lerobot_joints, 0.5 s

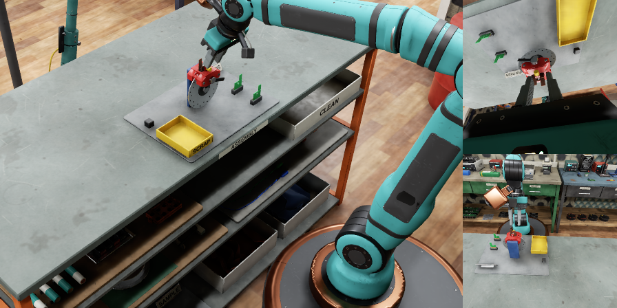R joints -13 -18 115 -4 59 11, 553 97 187, 40 3 -91, -6 100 0, 26. Camera -399 1029 1071, 51 -54 -67, -70 -71 4
{"j1.pos": -12.9, "j2.pos": -17.8, "j3.pos": 115.4, "j4.pos": -4.4, "j5.pos": 58.7, "j6.pos": 11.2, "grip.pos": 24}

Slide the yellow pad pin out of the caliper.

{"j1.pos": -11.7, "j2.pos": -17.5, "j3.pos": 116.5, "j4.pos": -4.3, "j5.pos": 57.3, "j6.pos": 10.1, "grip.pos": 24}
